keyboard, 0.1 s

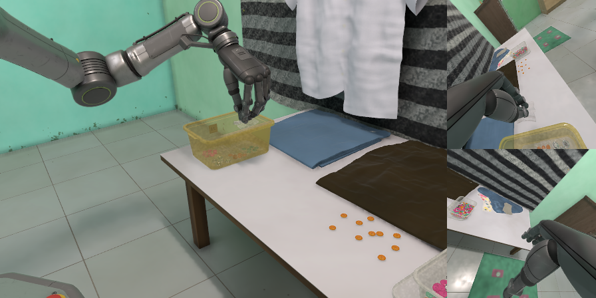R 158 113 -15, 0 100 0, 98 0 21, 114, tips 18 -13 147, 25 124 148, 5 125 149, -15 125 145, -33 123 122. L 26 304 859, 0 100 0, -66 0 75, 0, tips 17 -46 150, 25 -61 150, 4 -56 149, -15 -57 145, -32 -60 130. Camera 454, -3 41 91, 100 8 0

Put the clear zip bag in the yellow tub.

L> a9 f4 w19 q1
